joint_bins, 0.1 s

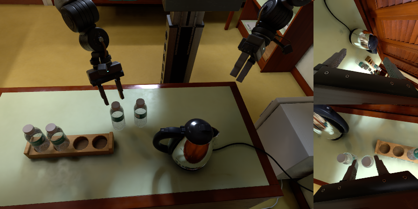R joints 98 70 -109 114 -50 -11 -75, 531 -401 988, 45 21 -87, 42 -91 0, 48. L joints 119 17 -122 118 -32 -22 -135, 557 11 1108, 51 -47 -72, 43 -58 69, 110. Torso joints 788. Camera 999 -328 1568, -59 11 -80, 10 99 5

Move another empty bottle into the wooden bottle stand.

124 127 125 126 134 125 126 111 128 128 128 128 128 128 128 254 129
